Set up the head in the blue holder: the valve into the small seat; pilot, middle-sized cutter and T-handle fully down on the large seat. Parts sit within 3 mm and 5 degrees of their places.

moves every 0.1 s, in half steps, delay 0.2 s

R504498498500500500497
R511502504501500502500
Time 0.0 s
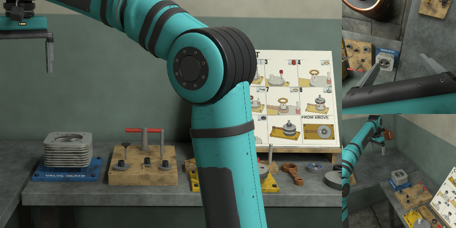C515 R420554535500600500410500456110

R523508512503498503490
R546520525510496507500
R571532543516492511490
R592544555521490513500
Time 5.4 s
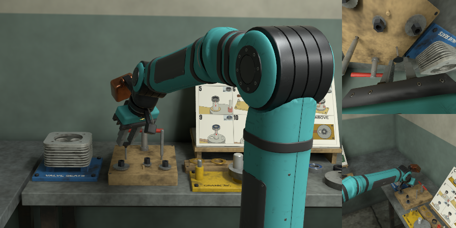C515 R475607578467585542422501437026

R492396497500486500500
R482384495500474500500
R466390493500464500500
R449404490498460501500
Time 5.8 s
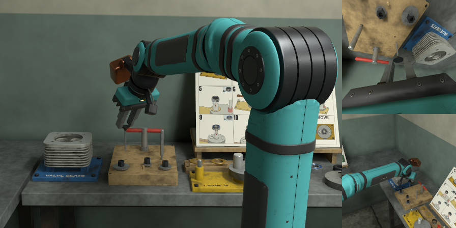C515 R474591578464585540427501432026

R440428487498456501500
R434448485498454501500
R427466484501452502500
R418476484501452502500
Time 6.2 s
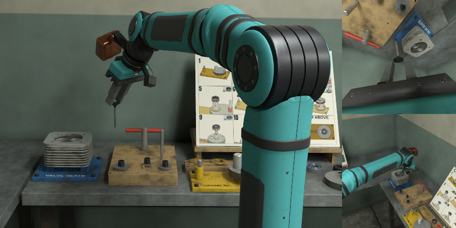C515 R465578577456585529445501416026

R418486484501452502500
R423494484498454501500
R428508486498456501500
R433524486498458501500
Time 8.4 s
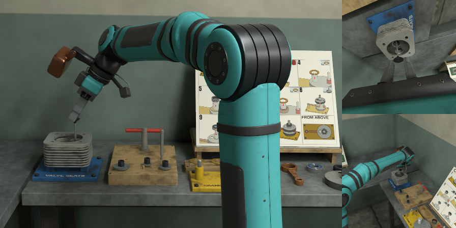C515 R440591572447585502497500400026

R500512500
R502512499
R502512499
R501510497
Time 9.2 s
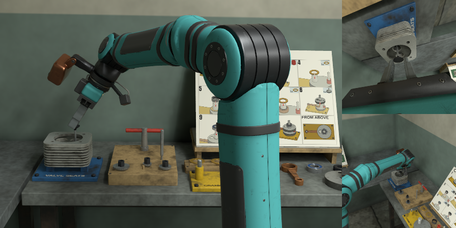C515 R440596572447585502497500400026

R502512499
R501512497
R501512497
R501512497
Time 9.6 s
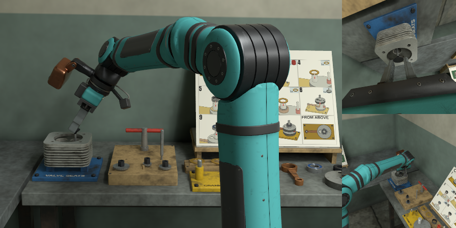C515 R440599572447585502497500400026

R502512499
R502512499
R502512499
R501510497
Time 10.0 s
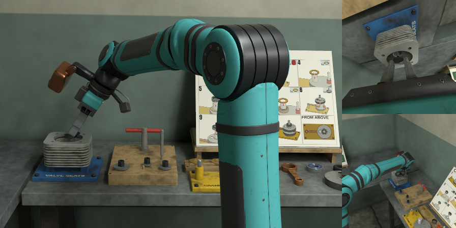C515 R440601572447585502497500400026

R501510497
R501508497
hold
hold
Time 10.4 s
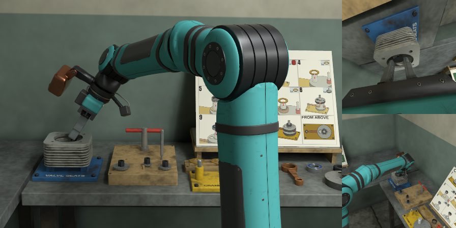C515 R440603572447585502497500400026

hold
R502498499500500500510
R502498499500500500504
hold
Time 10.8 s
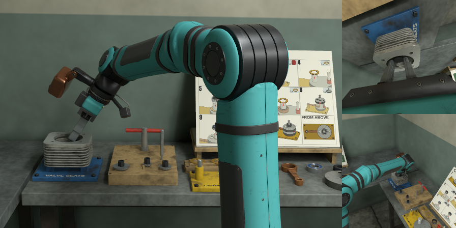C515 R440604572447585502497500400027

hold
R501496497
R501486497
R501472497
R514454498500504500500
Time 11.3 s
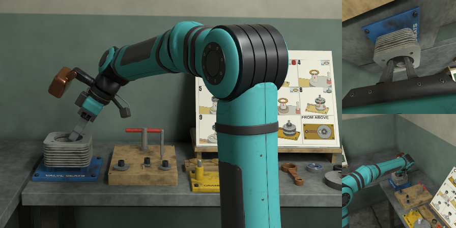C515 R440604572447585502497500400030

R532440499500510500500
R552442499500520500500
R563458498500528500500
R576474499500536500500
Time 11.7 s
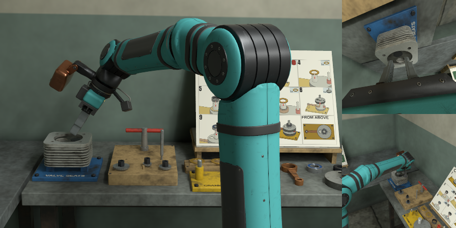C515 R443597572447585503494500400030

R590484500500540500500
R605488500502544499500
R617490498502544499500
R624490498502544499500
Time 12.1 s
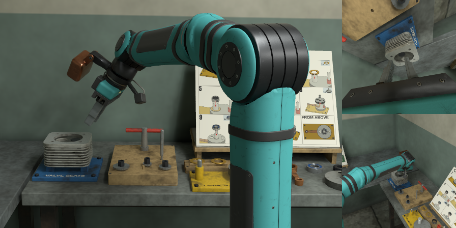C515 R456592572449585514473500404030

R627490496502544499500
R629492495501546497500
R629492495499546498503
R617492498499546498500
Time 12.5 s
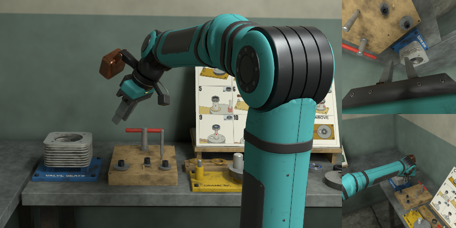C515 R477591572454584527449500414030

R600494499501544497500
R582502503501538497500
R570512506501530497500
R549524511502520499500
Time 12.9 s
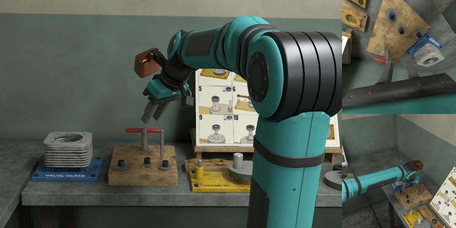C515 R494590572461585537431499428033

R524528515500512500500
R505524511
R498514505499504498500
hold
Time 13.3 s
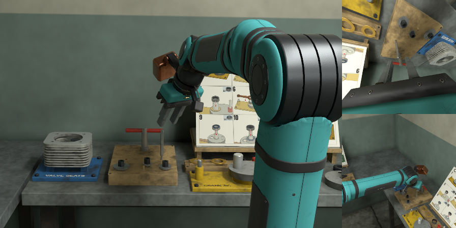C515 R504594574467585542421500439033

hold
hold
R497506503500498500495
R493518510500498500489
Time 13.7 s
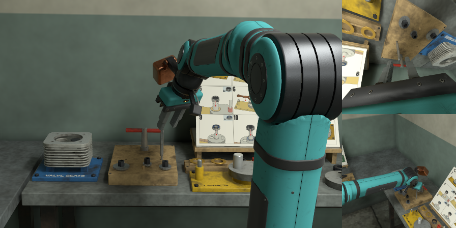C515 R504595575469585542420500440033

R488532516
R485540520
R484536518
R487530515503500501500
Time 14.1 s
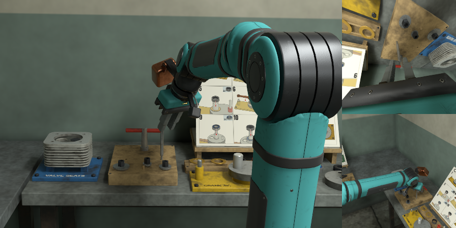C515 R502599577468585542420500439022

R492520508
R495510504
R498504501500500500500
hold
